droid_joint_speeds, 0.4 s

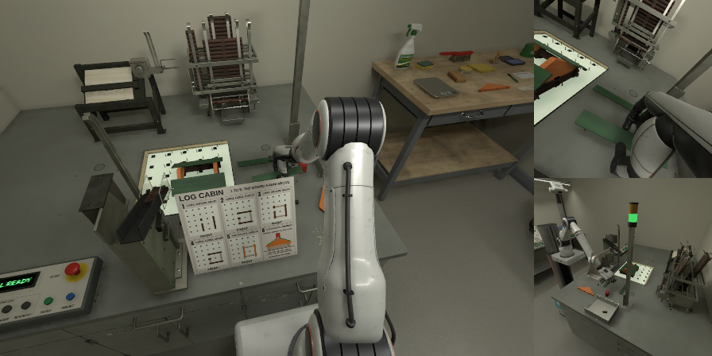R joints 12 42 98 67 18 -80, 740 -59 857, -1 16 -99, 100 1 -1, 14, tips 24 41 155, 25 90 156, 9 62 91, -14 59 81, -31 59 73. Torso joints 575. Base. Head -12 47. Camera 20 139 1642, 67 -14 -73, -21 -98 0

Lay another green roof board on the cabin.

[-0.31, 0.13, -0.55, -1.28, 0.53, 1.30, 1.00, 0.000, 0.000, 0.000, 0.000, 0.000, 0.000, 0.000, 0.003, -0.003, -0.002, 0.004, -0.003, -0.001, 0.000, -0.002, 0.000, 0.000, 0.000, 0.000, 0.00, 0.00]
